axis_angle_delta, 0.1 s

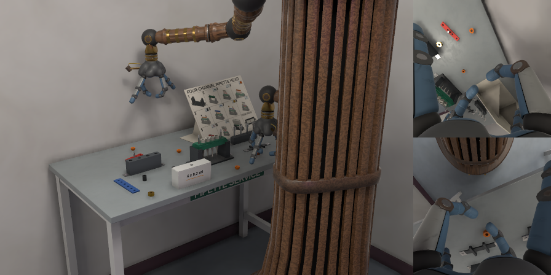R 370 52 28, 0 0 -100, 71 70 0, 31, tips 0 -25 162, 146 0 157, 0 26 163, -146 0 157. L 682 518 249, 0 0 -100, 77 64 0, 32, tips 0 25 163, 144 0 159, 0 -26 163, -146 0 158. Base. Camera -1631 800 909, 91 -21 -35, -23 -97 -1

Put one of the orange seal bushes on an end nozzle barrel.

right position: 0.2 0.0 0.6; rotation: -0.02 0.03 1.00 2.0; gripper: 3.2; thumb: 0.0 0.0 0.0; index: 0.0 0.0 0.0; middle: 0.0 0.0 0.0; ring: 0.0 0.0 0.0
left position: 0.0 0.0 0.0; gripper: 3.1; thumb: 0.0 0.0 -0.1; index: 0.3 0.0 -0.2; middle: 0.0 0.0 0.0; ring: 0.0 0.0 0.0
base: 0.0 0.0 0.0
